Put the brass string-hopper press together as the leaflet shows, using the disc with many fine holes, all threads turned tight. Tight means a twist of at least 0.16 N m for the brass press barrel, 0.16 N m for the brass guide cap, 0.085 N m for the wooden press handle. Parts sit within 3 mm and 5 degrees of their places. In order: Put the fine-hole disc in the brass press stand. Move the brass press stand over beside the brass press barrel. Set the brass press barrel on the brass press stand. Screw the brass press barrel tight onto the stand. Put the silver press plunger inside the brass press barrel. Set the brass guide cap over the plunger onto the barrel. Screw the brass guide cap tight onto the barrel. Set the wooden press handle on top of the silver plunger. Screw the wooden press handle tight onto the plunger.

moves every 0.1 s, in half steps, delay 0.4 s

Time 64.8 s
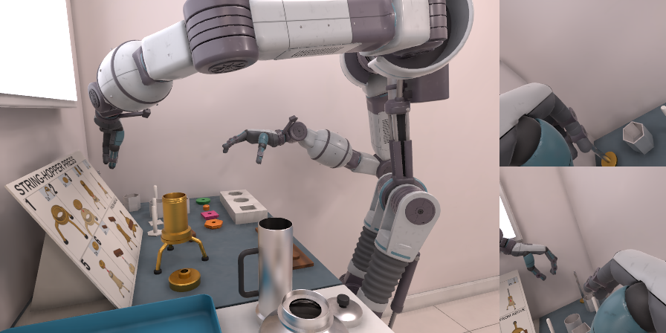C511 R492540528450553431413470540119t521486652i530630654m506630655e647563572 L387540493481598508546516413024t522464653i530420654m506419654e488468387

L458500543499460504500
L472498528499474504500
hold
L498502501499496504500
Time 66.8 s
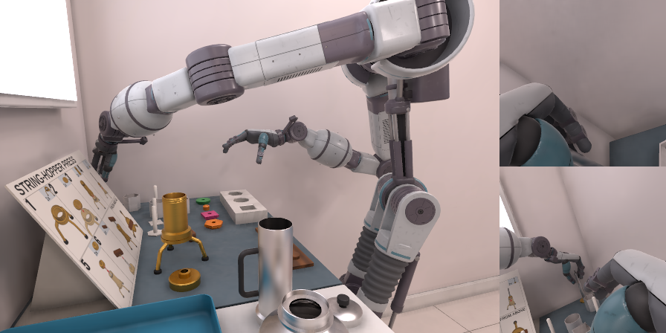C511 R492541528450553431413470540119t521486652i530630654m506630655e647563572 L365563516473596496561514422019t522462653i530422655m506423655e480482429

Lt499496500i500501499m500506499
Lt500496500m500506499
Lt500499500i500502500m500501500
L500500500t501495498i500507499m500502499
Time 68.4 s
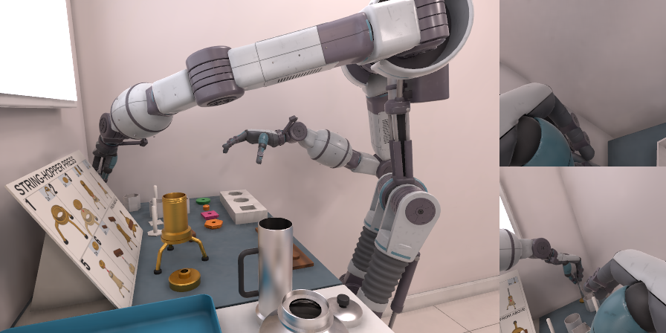C511 R492541528450553431413470540119t521486652i530630654m506630655e647563572 L365563515473596496561514422003t522455653i530432655m506433654e480482429

L560404441500490498500t501486496i499510497e510434385
L568412432500488498500i499510496e518440383
L573418427500488498500e527448383
L579428422500486498500e534460387
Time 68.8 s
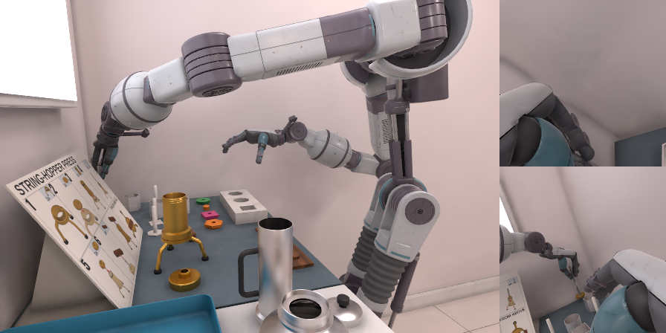C511 R492540529450553431413470540119t521486652i530630654m506630655e647563572 L369553512472596495563514423002t522455653i530432655m506433655e479476421

L582434419500486498500e541464391
L582440417499486498500e544468395
L582440417499486498500e549470401
L584450416499486498500e552476404
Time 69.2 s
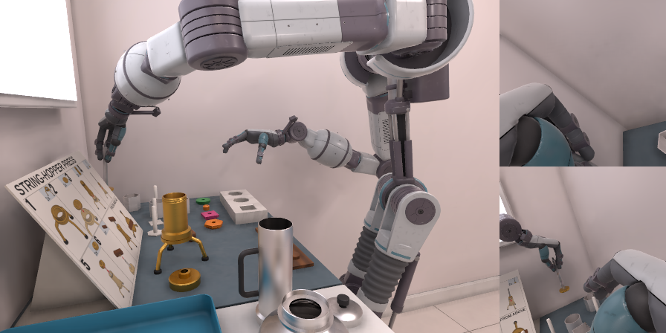C511 R492541528450553431413470540119t521486652i530630654m506630655e647563572 L384534496473596493570515430002t522455653i530433655m506433655e485463392

L585452414500486498500e560478406
L590466411500484498500e566484409
L593478407499484498500e569490412
L593484405499484498500e575492413
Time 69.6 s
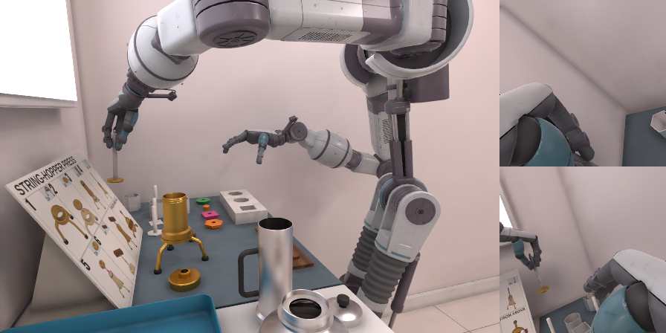C511 R492541528450553431413470540119t521486652i530630654m506630655e647563572 L401523480473596490576515437002t522455653i530433655m506433655e495458371

L593488405499484498500e580494417
L593484405499484498500e585492420
L593484407499484498500e588492425
L593488405499484498500e594494426
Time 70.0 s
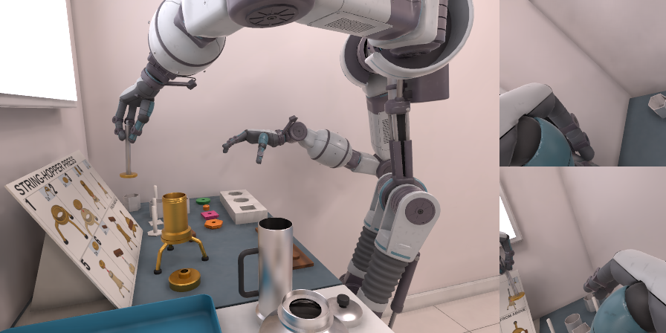C511 R492541528450553431413470540119t521486652i530630654m506630655e647563572 L419517462475596488582515445002t522455653i530433655m506433655e510456353

L593486405500484498500e601494432
L587488412500484498500
L574492423499486498500
L553502445499490498500
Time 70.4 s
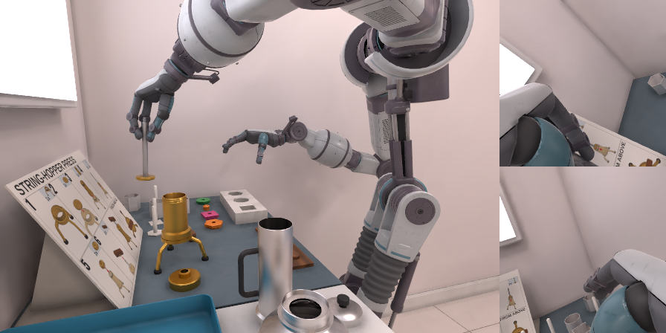C511 R492541528450553431413470540119t521486652i530630654m506630655e647563572 L437514444476596485588515455002t522455653i530433655m506433655e528454338

L528508470
L509512490499498498500
L500514498
L500514500
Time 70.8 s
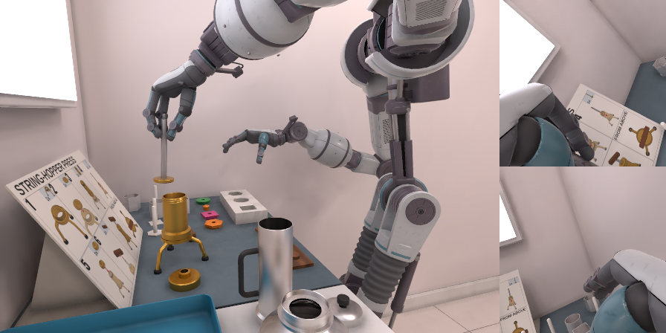C511 R492540528450553431413470540119t521486652i530630654m506630655e647563572 L452513429478596483592515463002t522455653i530433655m506433655e543454329

L502514500
L502512500
L500508500
hold
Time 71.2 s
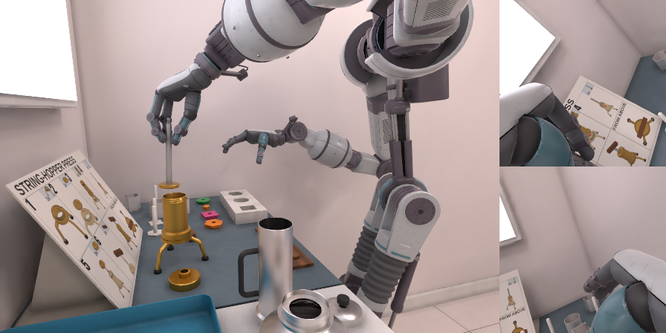C511 R492541528450553431413470540119t521486652i530630654m506630655e647563572 L454516427479596482592514464002t522455653i530433654m506433655e548455327

hold
hold
L502498500t502486495m500505498
hold
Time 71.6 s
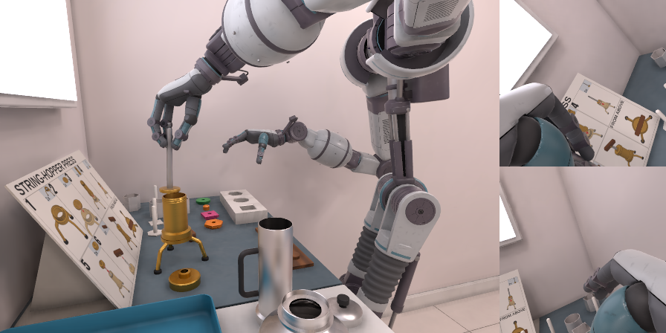C511 R492540528450553431413470540119t521486652i530630654m506630655e647563572 L454518427479596482592514464002t522455653i530433654m506433655e548455327

hold
hold
L504502501
L508504502
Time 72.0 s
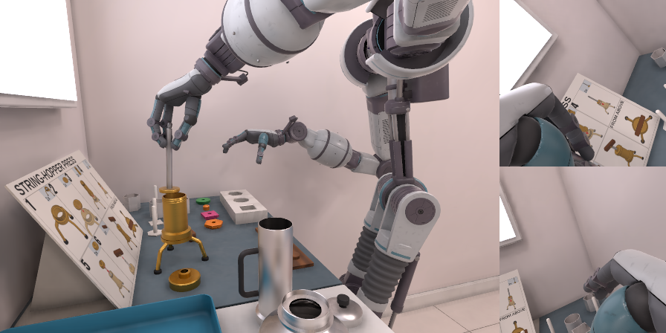C511 R492541528450553431413470540119t521486652i530630654m506630655e647563572 L454518427479596482592514464002t522455653i530433655m506433655e548455327

L512512503
L510516502
L506518501
L502514500
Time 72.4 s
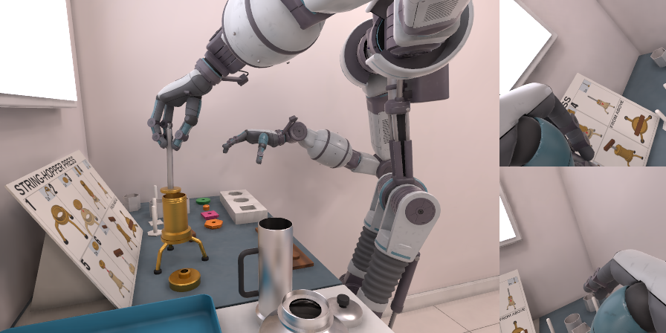C511 R492541528450553431413470540119t521486652i530630654m506630655e647563572 L455518427479596482592514464002t522455653i530433654m506433655e548455327

L500508502
hold
hold
L502498500
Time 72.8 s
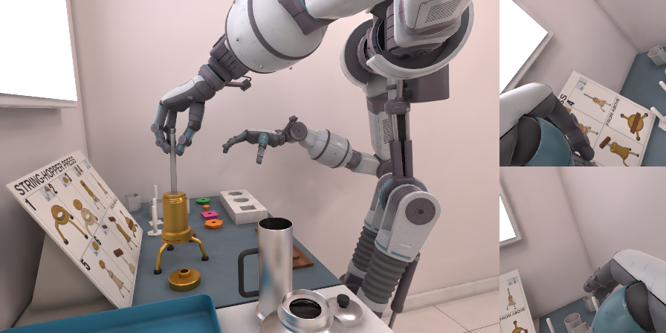C511 R492541528450553431413470540119t521486652i530630654m506630655e647563572 L456522427479596482592514464002t522455653i530433654m506433655e548456327

hold
hold
L499516498
L499538498
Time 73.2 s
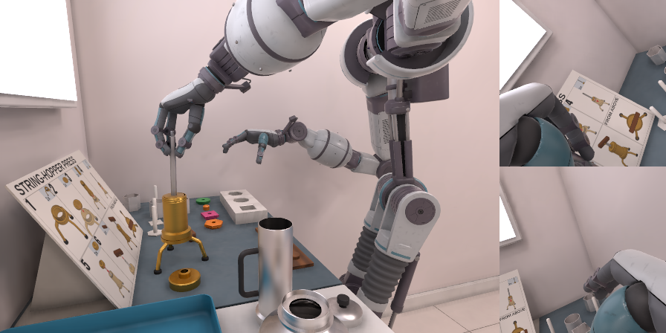C511 R492541528450553431413470540119t521486652i530630654m506630655e647563572 L456522428479596482592514464002t522455653i530433654m506433655e548456327

L497564495
L495574495
L495574495e488512507
L497564497
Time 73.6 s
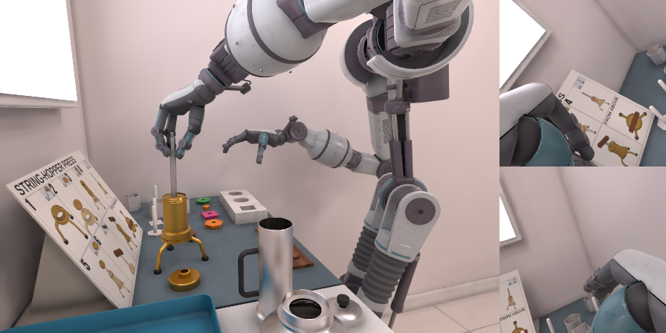C511 R492541528450553431413470540119t521486652i530630654m506630655e647563572 L456526427479596482592514464002t522455653i530433654m506433655e547457327

L499544498
L500528498
L500508500
hold
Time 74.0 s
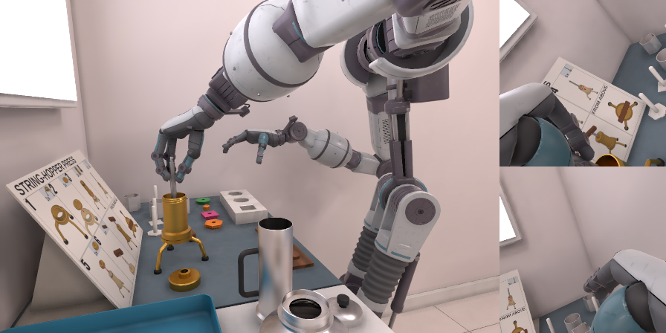C511 R492540528450553431413470540119t521486652i530630654m506630655e647563572 L455540426479596483592514464002t522455653i530433654m506433655e545460328

hold
hold
Lt501490497i500508497m500503498
Lt500497499i500503499m500501499
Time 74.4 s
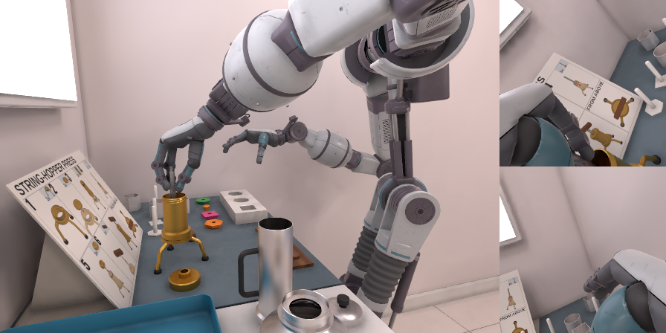C511 R492540528450553431413470540119t521486652i530630654m506630655e647563572 L455543427479596483592514464002t522455653i530433654m506433655e545461329

Lt500501500i500499500m500499500
hold
Lt500501500i500499500m500499500
L500500498i500499500m500499500
L500484498t500503500i500497500m500497500
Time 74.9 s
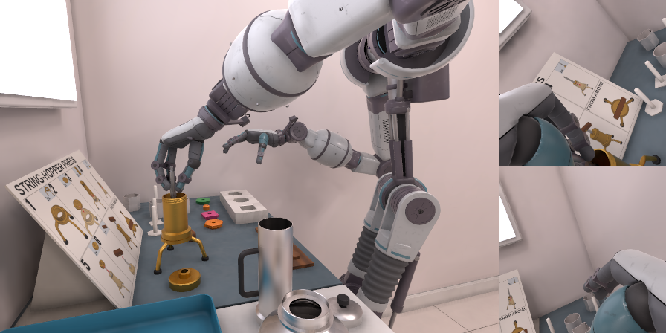C511 R492541528450553431413470540119t521486652i530630654m506630655e647563572 L455543427479596483592514464004t522457653i530432655m505432655e545461329

L500464500t500507500i499491500m500491500
L500434500t500512500i499486499m500487499
L502416499502498499500t500502500i499495500m500497500
L506420485508490492500t500501500i500498500m500498500
L513444470516480483500t500502500i500499500m500498500
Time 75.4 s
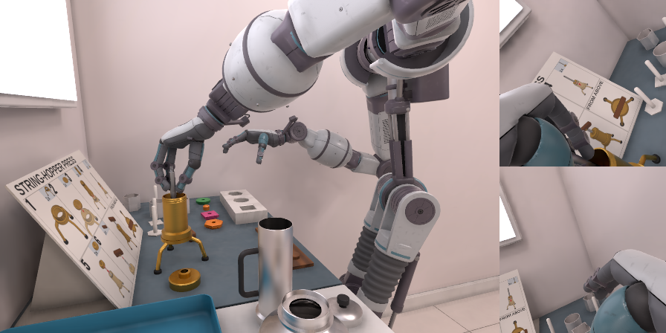C511 R492541528450553431413470540119t521486652i530630654m506630655e647563572 L455542426479596483592514464009t522459653i530429655m505430655e545460328

L524486446525464475500t500507500i500494500m500492500
L532526430529452474500t500510500i500491500m500490500
L535570424523448481500t500511500i500489500m500489500
L536598429513450491500t500511500i500489500m500489500
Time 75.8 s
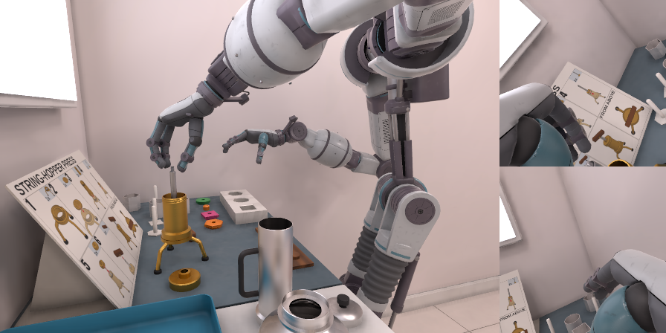C511 R492540528450553431413470540119t521486652i530630654m506630655e647563572 L456527425483597485594512468022t522465653i529421654m505422655e550457326

L534616438503454497500t500512500i500489500m500489500
L533620442498458500500t500512500i500489500m500489500
L530618446498460501500t500512500i500489500m500489500
L531612450498462501500t500511500i500489500m500490500
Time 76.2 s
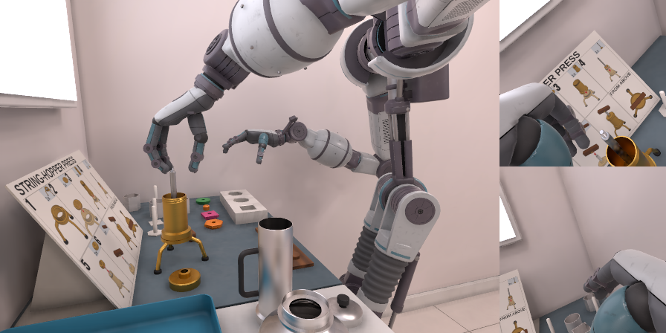C511 R492540528450553431413470540119t521486652i530630654m506630655e647563572 L463534412500600500600500500045t521476653i530410654m505410655e560457322

L524588461498470501500t500506500i500493500e482514506
L517562473498480500500t500502500
L505528487500490500500t500499500
L503510497500496500500
